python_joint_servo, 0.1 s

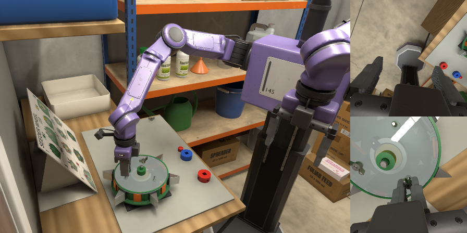R joints 111 33 30 71 111 64 54, 592 -339 118, 0 0 -100, 83 56 0, 13. L joints 156 -2 18 83 20 -88 44, 525 124 422, 0 0 -100, 0 -100 0, 94. Torso joints 828. Base. Camera 1067 184 770, -70 -49 -52, -61 79 7
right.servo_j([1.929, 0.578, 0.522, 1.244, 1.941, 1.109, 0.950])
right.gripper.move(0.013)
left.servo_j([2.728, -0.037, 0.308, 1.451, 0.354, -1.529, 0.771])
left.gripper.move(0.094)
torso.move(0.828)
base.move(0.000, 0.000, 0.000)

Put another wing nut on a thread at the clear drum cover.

right.servo_j([1.915, 0.577, 0.525, 1.237, 1.941, 1.100, 0.946])
right.gripper.move(0.000)
